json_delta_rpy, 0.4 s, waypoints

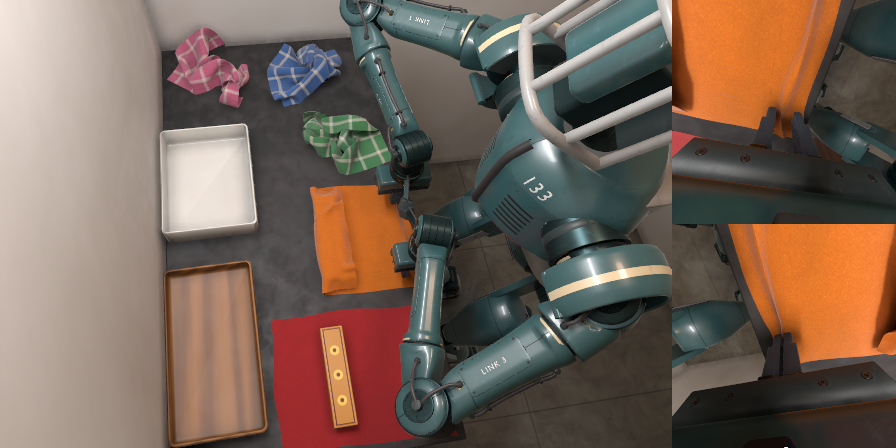R 229 -141 13, -1 -1 -100, 100 2 -1, 2. L 229 36 13, 0 0 -100, -100 0 0, 23. Camera 511 372 1063, -12 -40 -91, -99 15 6

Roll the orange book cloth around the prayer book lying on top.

{"right": {"position": {"x": 0.2, "y": -0.3, "z": -2.0}, "rotation": {"roll": 0.0, "pitch": 0.1, "yaw": 0.0}, "grip": 0.00}, "left": {"position": {"x": 4.4, "y": 0.1, "z": -3.0}, "rotation": {"roll": 0.0, "pitch": -0.1, "yaw": 0.5}, "grip": 0.11}}
